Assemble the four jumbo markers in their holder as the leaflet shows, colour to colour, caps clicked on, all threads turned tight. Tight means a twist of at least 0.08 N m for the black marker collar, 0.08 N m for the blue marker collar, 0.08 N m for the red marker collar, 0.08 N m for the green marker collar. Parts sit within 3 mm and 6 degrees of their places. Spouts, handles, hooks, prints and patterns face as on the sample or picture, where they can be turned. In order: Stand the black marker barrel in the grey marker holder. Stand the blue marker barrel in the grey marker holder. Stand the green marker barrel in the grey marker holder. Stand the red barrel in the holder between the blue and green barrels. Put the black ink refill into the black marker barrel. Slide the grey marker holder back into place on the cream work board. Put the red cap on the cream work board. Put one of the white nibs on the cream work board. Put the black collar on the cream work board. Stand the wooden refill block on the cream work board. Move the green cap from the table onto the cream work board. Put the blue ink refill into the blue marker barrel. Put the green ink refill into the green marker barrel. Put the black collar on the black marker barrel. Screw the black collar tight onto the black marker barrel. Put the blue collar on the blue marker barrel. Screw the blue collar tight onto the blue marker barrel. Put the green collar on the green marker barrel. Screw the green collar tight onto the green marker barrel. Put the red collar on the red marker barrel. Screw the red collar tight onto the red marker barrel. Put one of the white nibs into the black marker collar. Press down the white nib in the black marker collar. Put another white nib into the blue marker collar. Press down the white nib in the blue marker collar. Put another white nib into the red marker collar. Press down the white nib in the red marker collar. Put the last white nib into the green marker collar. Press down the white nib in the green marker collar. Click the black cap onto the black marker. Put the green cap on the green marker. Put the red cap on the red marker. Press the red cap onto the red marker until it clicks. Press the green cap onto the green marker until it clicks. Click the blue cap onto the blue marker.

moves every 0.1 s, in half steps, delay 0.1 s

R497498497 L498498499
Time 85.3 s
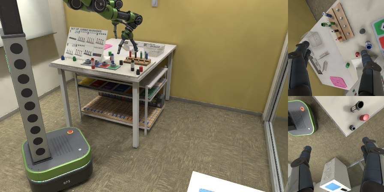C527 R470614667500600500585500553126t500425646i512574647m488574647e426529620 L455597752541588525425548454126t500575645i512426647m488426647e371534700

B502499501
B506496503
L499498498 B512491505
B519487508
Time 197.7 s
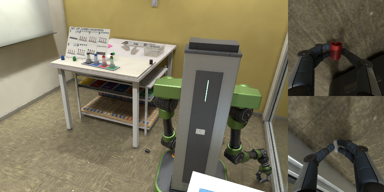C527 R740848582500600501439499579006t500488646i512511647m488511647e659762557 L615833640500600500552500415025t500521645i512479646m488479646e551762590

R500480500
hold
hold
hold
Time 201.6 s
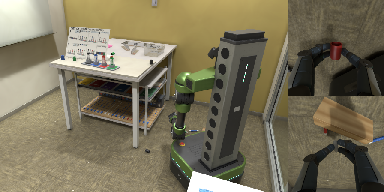C527 R690817735500600500402500520006t500488646i512511647m488511647e670764649 L587833696500600500595500469025t500521645i512479646m488479646e570762616

B530476552
B525480543
B519484534
B513489524
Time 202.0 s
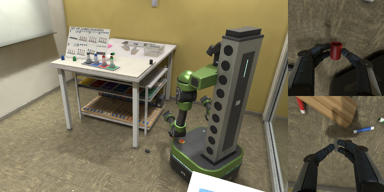C527 R673817758500600499400500506006t500488646i512511647m488511647e665764672 L577833705500600500599500484025t500521645i512479646m488479646e572762623

B507494513
hold
hold
hold
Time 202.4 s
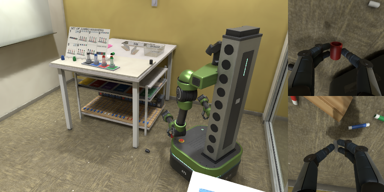C527 R668817763500600500400500502006t500488646i512511647m488511647e663764678 L574833706500600500599500487025t500521645i512479646m488479646e572762625

hold
hold
hold
L504494501502508499500
L507490502504518501500
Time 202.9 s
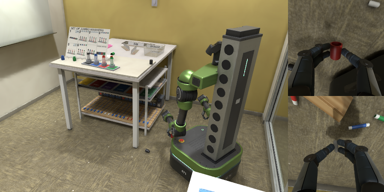C527 R668817763500600500400500502006t500488646i512511647m488511647e663764678 L574833706500600500599500487025t500521645i512479646m488479646e572762625

L512490505507528502500
L513494511509536502500
L516496514509542504500
L516494520511546503500
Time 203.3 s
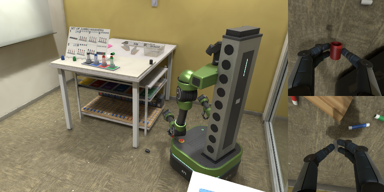C527 R668817763500600500400500502006t500488646i512511647m488511647e663764678 L576832707500600504596501471025t500521645i512479646m488479646e573761626

L516492527512548505500
L516488535514548505500
L516484543514548506500
L515478548514546506500
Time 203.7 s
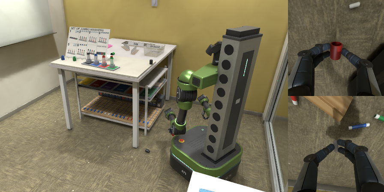C527 R668817763500600500400500502006t500488646i512511647m488511647e663764678 L579831712499599511585507447025t500521645i512479646m488479646e573760630

L515472556517546508500
L515468562519546507500
L518460572519546509500
L518454580520544511500
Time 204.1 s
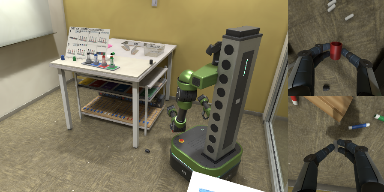C527 R668817763500600500400500502006t500488646i512511647m488511647e663764678 L581826722499598521567516428025t500521645i512479646m488479646e574758636

L520444588522544511500
L522436594524544510500
L523426599524542512500
L524418603524542512500
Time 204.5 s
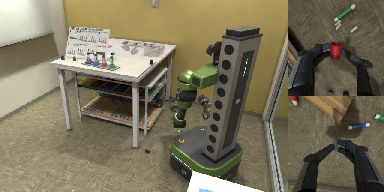C527 R668817763500600500400500502006t500488646i512511647m488511647e663764678 L585817736501594533546529416025t500521645i512479646m488479646e576755646

L525410607527538513500
L527404605527536513500
L526398603527534513500
L526394601524532512500
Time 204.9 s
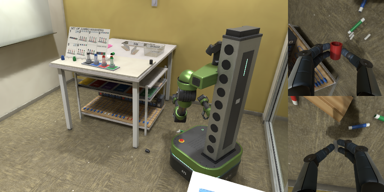C527 R668817763500600500400500502006t500488646i512511647m488511647e663764678 L589803754502589546525544414025t500521645i512479646m488479646e578749656

L525390597522530513500
L524388593522528513500
L522384589522526513500
L521380585522524513500
